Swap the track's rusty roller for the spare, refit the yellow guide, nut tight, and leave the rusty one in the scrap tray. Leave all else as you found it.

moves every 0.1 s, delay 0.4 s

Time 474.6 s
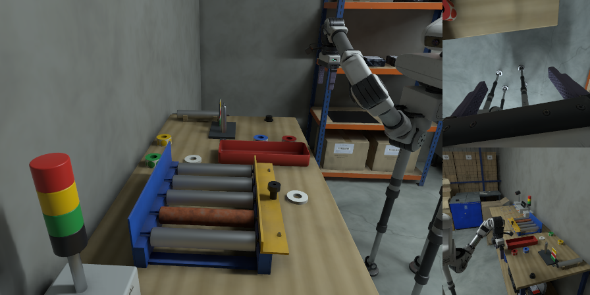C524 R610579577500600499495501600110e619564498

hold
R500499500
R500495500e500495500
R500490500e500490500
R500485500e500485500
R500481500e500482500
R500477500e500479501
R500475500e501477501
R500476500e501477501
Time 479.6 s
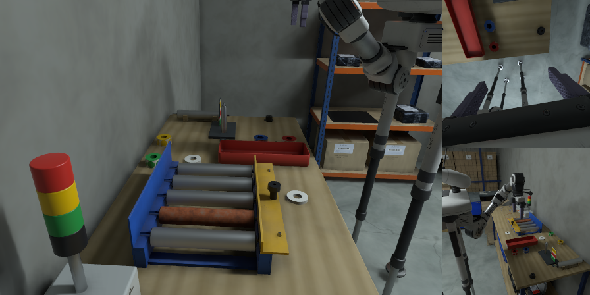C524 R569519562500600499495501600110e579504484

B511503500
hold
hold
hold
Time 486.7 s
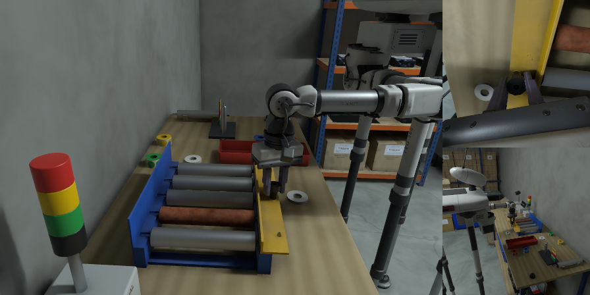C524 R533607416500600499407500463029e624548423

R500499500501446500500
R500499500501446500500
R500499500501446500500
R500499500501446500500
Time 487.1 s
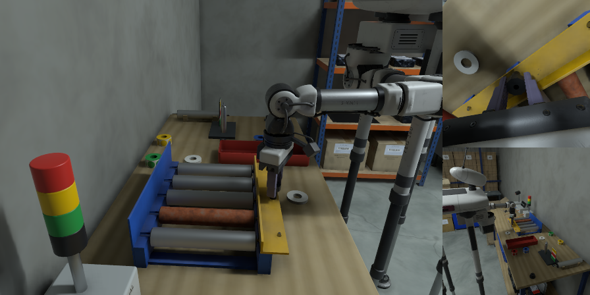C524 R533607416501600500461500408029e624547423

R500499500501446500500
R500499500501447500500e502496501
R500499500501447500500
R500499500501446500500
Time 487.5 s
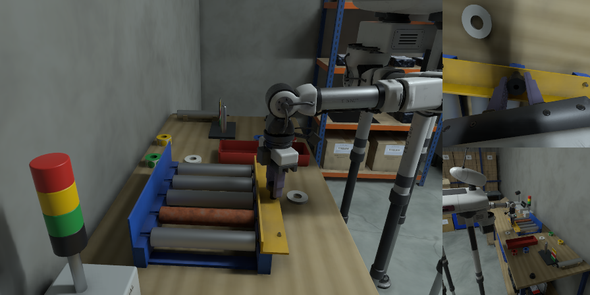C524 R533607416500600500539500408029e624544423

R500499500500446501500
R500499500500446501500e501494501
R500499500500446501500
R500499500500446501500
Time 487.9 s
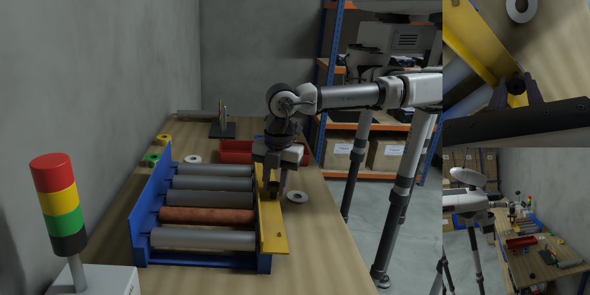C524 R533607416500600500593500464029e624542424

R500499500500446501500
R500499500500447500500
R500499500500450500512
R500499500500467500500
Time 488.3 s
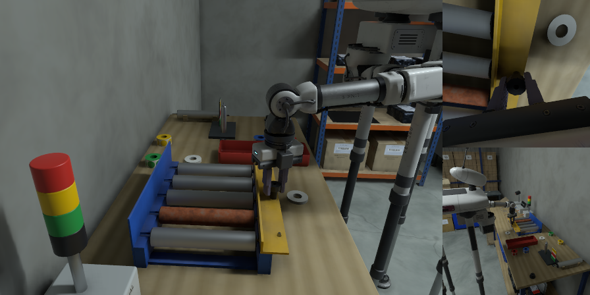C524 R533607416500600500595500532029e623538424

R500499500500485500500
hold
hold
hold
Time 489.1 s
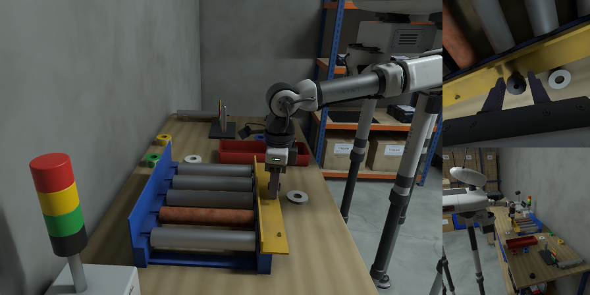C524 R533607416500600500523500597041e623533426

R500500500500546501500
R500501500500555501500
R500500500500556500500
R500500500499556500500
R500500500499556500500
R500500500500556500500
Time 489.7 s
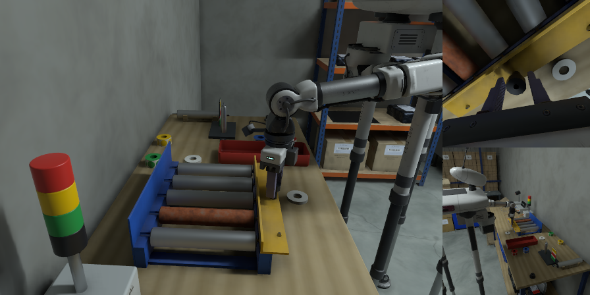C524 R533607416499600500553500585041e623536425

R500500500500556500500
R500500500500556500500
R501500500500556500500
R500500500500555500500
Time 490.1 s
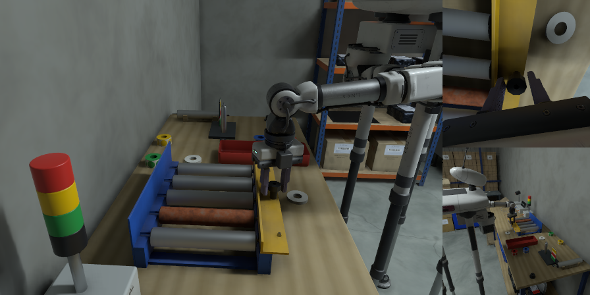C524 R533607416499600500598501518041e624539424

R500500500500555500500e499511498
R500500500500556500500
R500501500500556500500
R500500500500556500500
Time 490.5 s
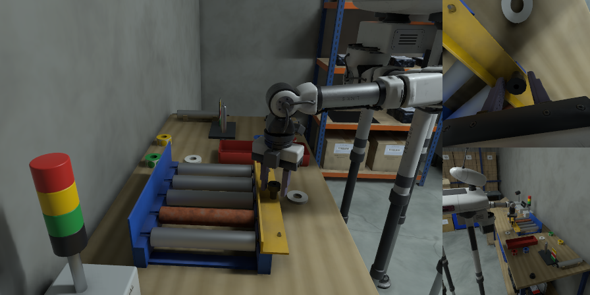C524 R533607416500600501579500439041e624542424

R500500500500556500500
R500500500500556501500
R500500500500556500500
R500500500500556500500
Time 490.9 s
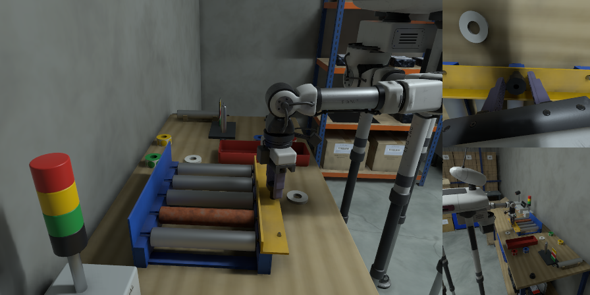C524 R533607416501600500509500400041e624546423

R500500500500556500500
R500500500500556500500
R500500500500556500500
R500500500500556500500
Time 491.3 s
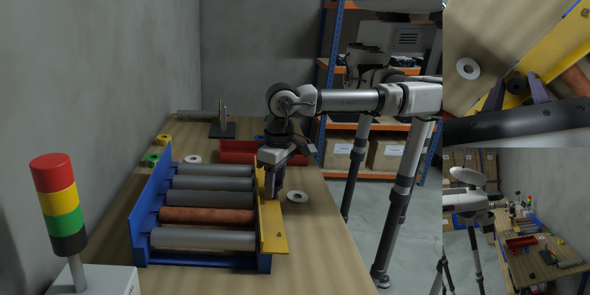C524 R533607416501600500433500426041e624548423

R500500500500556500500
R500500500500556500500e501506500
R500500500500555500500
R500500500500555500500
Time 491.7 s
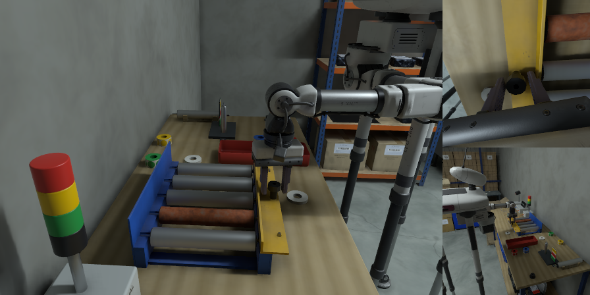C524 R533607416500600499400500500041e624549423

R500500500500552500460
R500501500500535500500
R500500500500512500500
R500500500500481500500
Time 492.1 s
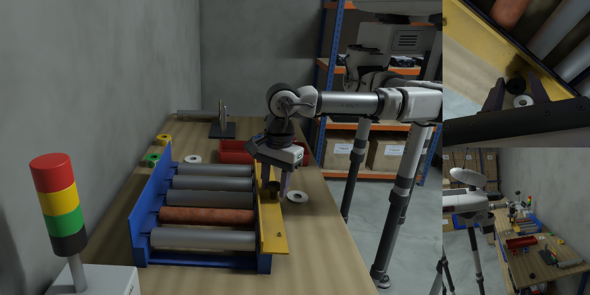C524 R533607416500600499425500567041e624551423

R500500500500457500500
R500500500500446500500
R500500500500444500500
R500500500500444500500e500498500
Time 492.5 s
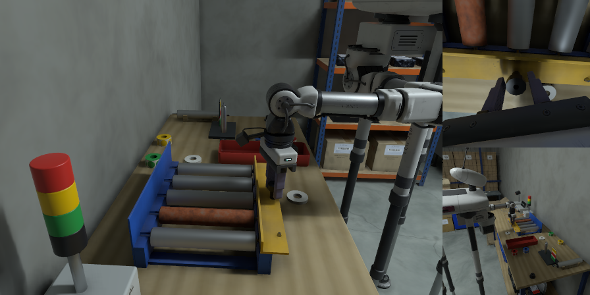C524 R533607416500600500477500597034e624552423

R500500500500443500500
R500500500500443500500
R500500500500444500500
R500500500500444499500
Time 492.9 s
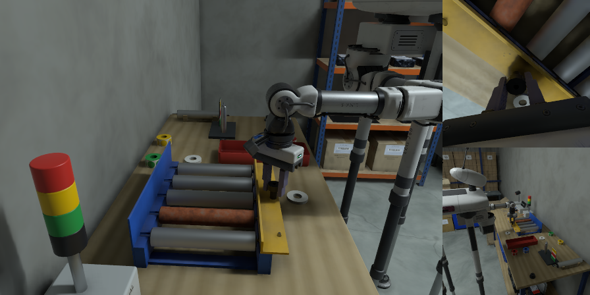C524 R533607416500600499425500566031e624550423

R500500500501444500500
R500500500501444500500e500499500
R500500500501444499500
R500500500501444499500
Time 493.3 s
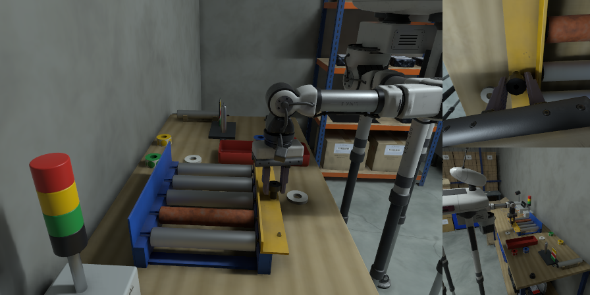C524 R533607416500600499402500478031e624549423

R500499500501444499500
R500499500501443500500
R500499500501443500500
R500499500501444500500
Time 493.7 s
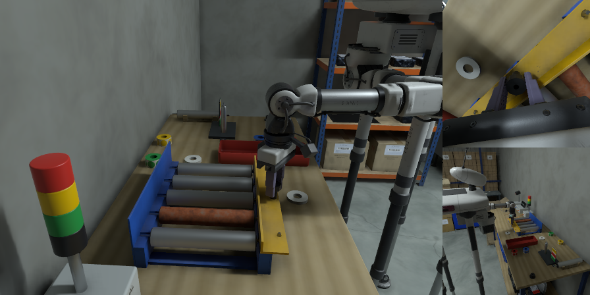C524 R533607416500600500450500413031e624547423

R500499500501444500500e499498500
R500499500501444500500
R500499500501444500500
R500499500501444500500
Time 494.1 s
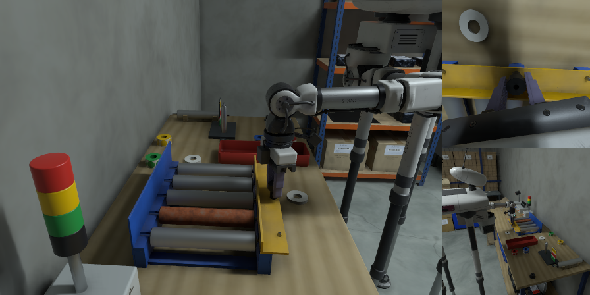C524 R533607416500600500531500405031e624545423

R500499500501444500500
R500499500500444500500
R500499500500443500500
R500499500500443500500
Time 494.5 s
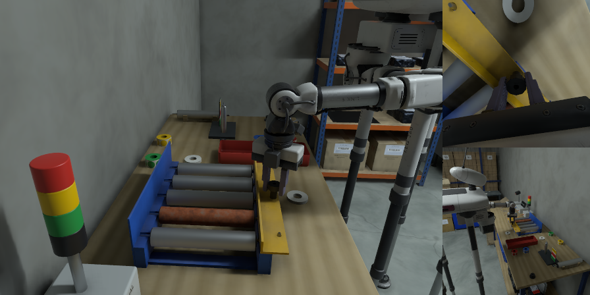C524 R533607416500600500591500459031e624542424

R500499500500444500500
R500499500500444500500
R500499500500448500510e499493502
R500499500500465500500
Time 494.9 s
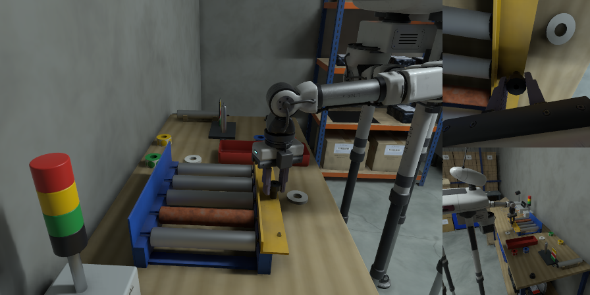C524 R533607416500600500592500540031e624538424

R500499500500485500500
R500499500500496500500
hold
hold
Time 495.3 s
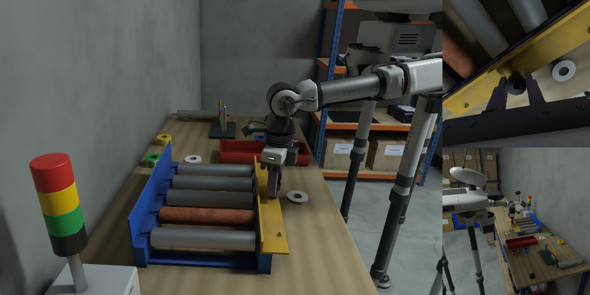C524 R533607416499600500534501594031e623534425

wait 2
R500500500500523500500
R500500500500546500500
R500501500500555500500
R500500500500556500500
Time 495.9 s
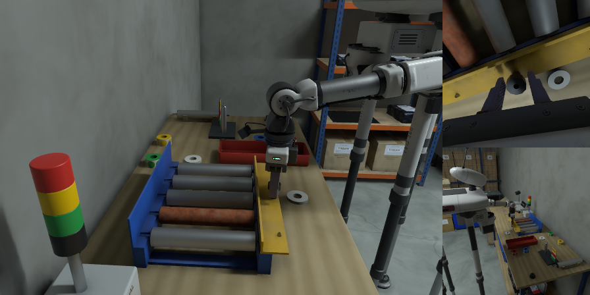C524 R533607416499600500521501598041e623534425

R500500500500556500500
R500500500500556501500
R500500500500556500500
R500500500500556500500
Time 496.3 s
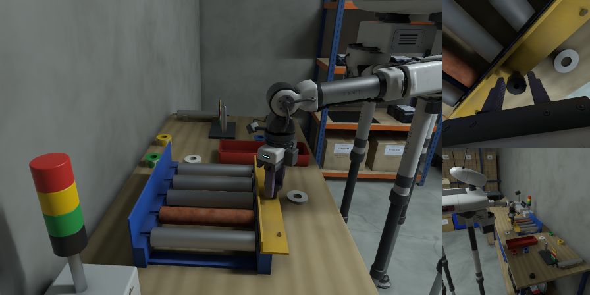C524 R533607416499600500568500574041e623536425

R500500500500557500500
R501501500500556500500e501512498
R500500500500556501500
R500500500500556501500
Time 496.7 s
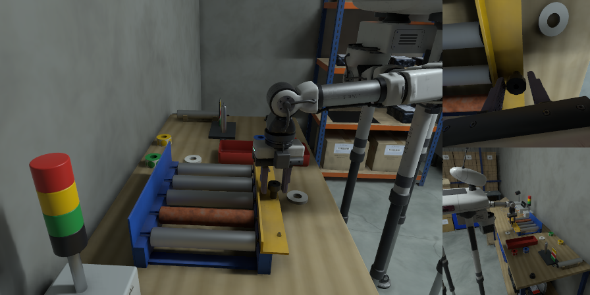C524 R533607416500600501600500499041e624540424

R500500500500556500500
R500500500500556500500
R500500500500556500500
R500500500500556500500
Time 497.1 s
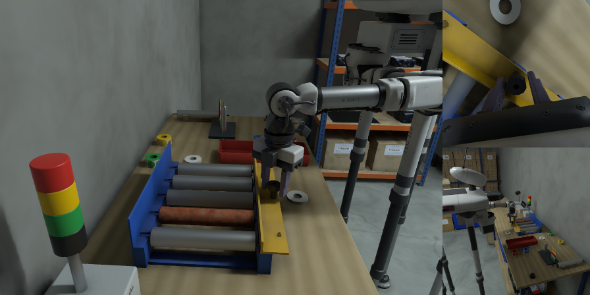C524 R533607416500600501567501425041e624544423

R500500500500556500500
R500500500500556500500
R500500500500556501500
R500500500500556501500
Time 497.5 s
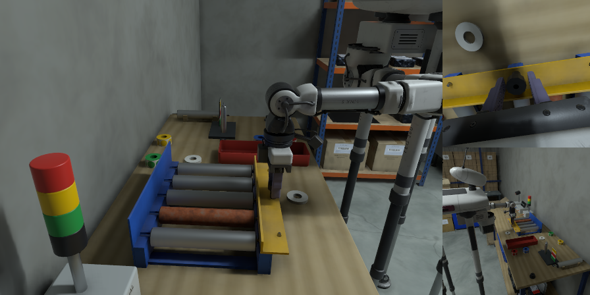C524 R533607416501600501490501401041e624546423

R500500500500556500500
R500500500500557500500
R500500500500557500500
R500500500500556500500
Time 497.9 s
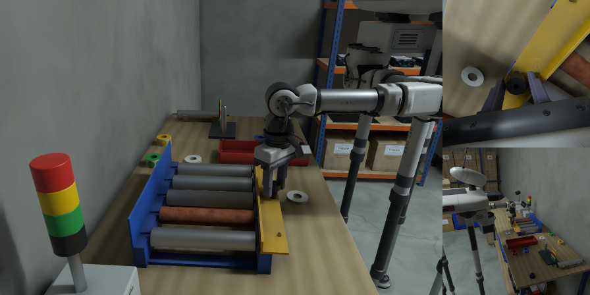C524 R533607416501600500426501433041e624548423

R500500500500556500500
R500500500500556500500
R500500500500556500500
R500500500500552501460
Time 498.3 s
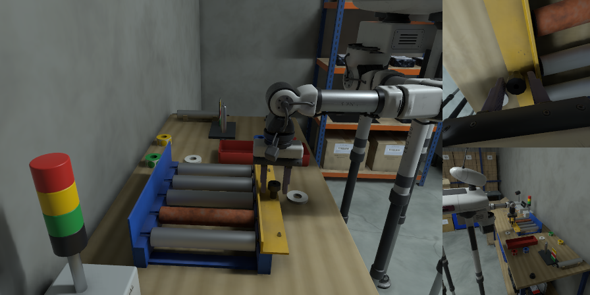C524 R533607416500600500402500521041e624550423

R500500500500535501500
R500500500499511500500
R500500500500481500500e500501500
R500500500500457500500
